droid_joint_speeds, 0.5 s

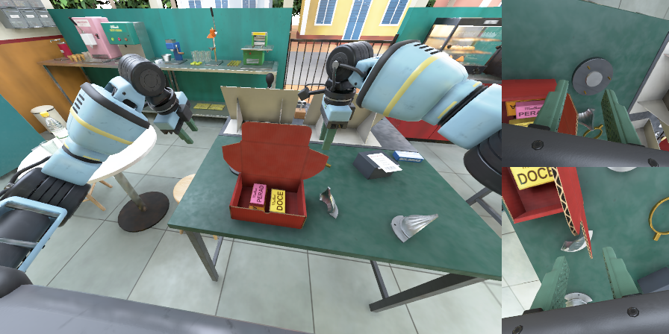R joints 120 17 -89 57 -86 100 -48, 615 -156 1102, 0 -4 -100, 100 -2 1, 40. L joints 87 36 -39 91 61 -103 -58, 604 265 1099, 38 -14 -92, 92 -4 39, 40. Torso joints 463. Base. Head 8 42. Camera 160 11 1387, 73 10 -67, 13 -99 0

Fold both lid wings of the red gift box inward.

[0.00, 0.00, 0.00, 0.00, 0.00, 0.00, 0.00, 0.63, 0.58, -0.51, -0.70, -1.00, 0.62, -0.10, 0.12, 0.64, 0.000, 0.000, 0.000, 0.000, 0.00, 0.00]
